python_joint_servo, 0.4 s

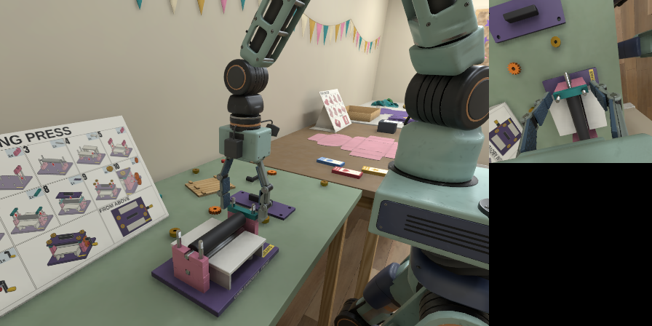R joints -55 28 -34 128 30 32 88, 361 163 901, -1 0 -100, -100 -1 1, 89. Torso joints 385. Base. Camera 43 638 1203, 53 -79 -33, -83 -56 3
arm.servo_j([-0.968, 0.487, -0.586, 2.241, 0.528, 0.553, 1.541])
arm.gripper.move(0.089)
torso.move(0.385)
base.move(0.000, 0.000, 0.000)

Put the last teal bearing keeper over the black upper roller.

arm.servo_j([-0.986, 0.401, -0.669, 2.168, 0.436, 0.698, 1.588])
arm.gripper.move(0.094)
